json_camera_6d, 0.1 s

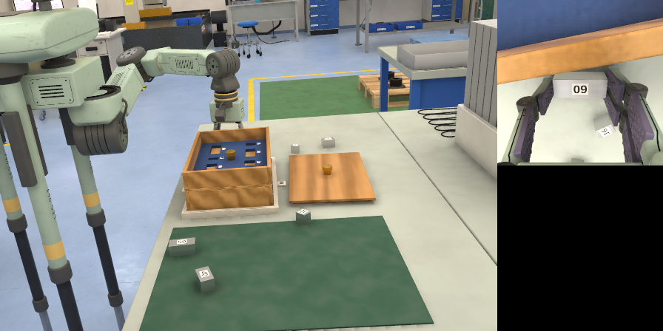R -49 -41 1382, 8 92 38, -97 -1 22, 60. Base. Camera 1357, -8 -92 -38
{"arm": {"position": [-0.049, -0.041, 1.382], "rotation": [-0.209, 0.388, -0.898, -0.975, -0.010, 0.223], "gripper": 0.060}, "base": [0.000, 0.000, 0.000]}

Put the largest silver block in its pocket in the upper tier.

{"arm": {"position": [-0.050, -0.055, 1.376], "rotation": [-0.209, 0.387, -0.898, -0.975, -0.009, 0.223], "gripper": 0.051}, "base": [0.000, 0.000, 0.000]}
